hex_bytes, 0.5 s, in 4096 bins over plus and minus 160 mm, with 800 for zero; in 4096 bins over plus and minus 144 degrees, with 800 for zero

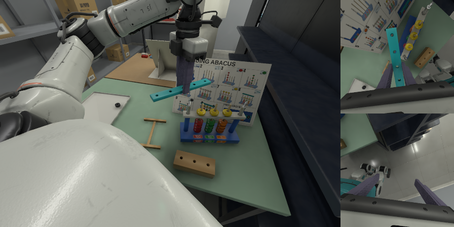R 366 206 -200, 0 100 0, 70 0 -72, 128. L 47 250 398, 0 100 0, 47 0 -88, 32. Base. Head 46 44. Camera 492, 0 69 72, 100 0 0

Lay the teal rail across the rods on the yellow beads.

800800800800800800000B3AAAA785800806911FF0800800800800800
